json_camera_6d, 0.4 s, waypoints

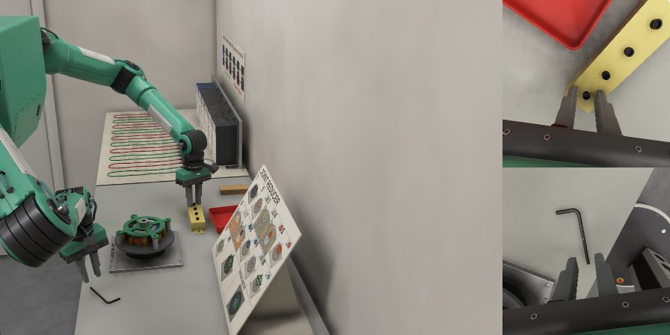R -403 269 1433, 8 89 45, -74 36 -57, 22. L -189 113 1888, -2 93 37, -75 23 -62, 23. Base. Camera 843, 1 -93 -37
{"right": {"position": [-0.403, 0.269, 1.433], "rotation": [0.668, 0.288, -0.687, -0.740, 0.359, -0.569], "gripper": 0.022}, "left": {"position": [-0.189, 0.113, 1.888], "rotation": [0.659, 0.286, -0.696, -0.752, 0.230, -0.618], "gripper": 0.023}, "base": [0.000, 0.000, 0.000]}

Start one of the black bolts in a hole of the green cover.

{"right": {"position": [-0.403, 0.269, 1.434], "rotation": [0.668, 0.288, -0.687, -0.740, 0.359, -0.569], "gripper": 0.022}, "left": {"position": [-0.189, 0.114, 1.889], "rotation": [0.659, 0.286, -0.696, -0.752, 0.231, -0.617], "gripper": 0.000}, "base": [0.000, 0.000, 0.000]}
